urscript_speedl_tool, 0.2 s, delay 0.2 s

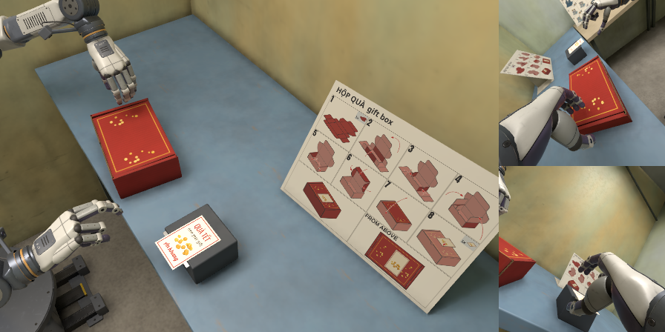R -287 682 435, 71 53 47, 43 -85 31, 64, tips 15 5 125, 24 83 126, 6 87 125, -10 40 66, -21 39 59. L -360 671 837, 1 100 0, -62 0 78, 58, tips 15 -9 124, 21 -81 126, 4 -83 126, -13 -81 122, -27 -79 110. Camera 1604, 0 76 65, 100 1 0

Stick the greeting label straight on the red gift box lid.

speedl(in_tool([-0.149, -0.046, 0.087, -0.10, -0.09, 0.03]), a=5) # right
rq_move(133) # right
set_thumb([-0.001, 0.027, 0.002]) # right
set_index([0.000, -0.006, -0.001]) # right
set_middle([0.000, -0.019, 0.000]) # right
set_ring([0.000, 0.000, 0.000]) # right
set_little([0.000, 0.000, 0.000]) # right
speedl(in_tool([-0.003, 0.006, 0.001, -0.01, 0.02, 0.04]), a=5) # left
rq_move(154) # left
set_thumb([0.000, 0.007, 0.001]) # left
set_index([0.000, 0.018, 0.000]) # left
set_middle([0.000, 0.014, 0.000]) # left
set_ring([0.000, 0.017, 0.000]) # left
set_little([-0.001, 0.015, 0.001]) # left
